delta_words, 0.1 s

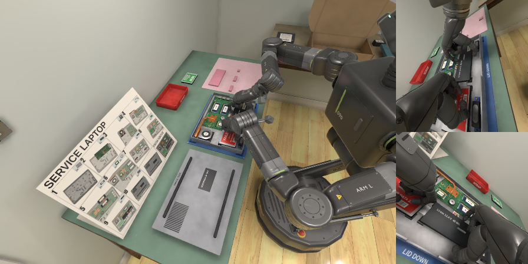R 178 674 704, -1 100 1, -93 -1 35, 43, tips 14 7 119, 15 85 119, 6 43 74, -10 40 66, -21 39 59. L 137 680 566, 0 100 0, 17 0 -99, 6, tips 18 -32 106, 18 -62 107, 7 -43 74, -10 -40 66, -21 -39 59. Base. Camera 697, -2 76 65, 100 3 0

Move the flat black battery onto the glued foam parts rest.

R right 1 down 8 tipaway 0 close 8t501506492i500496492m500500500r500500500l500500500 L down 8 tipaway 0 open 1t500501500i500500501m500500500r500500500l500500500 B500500500
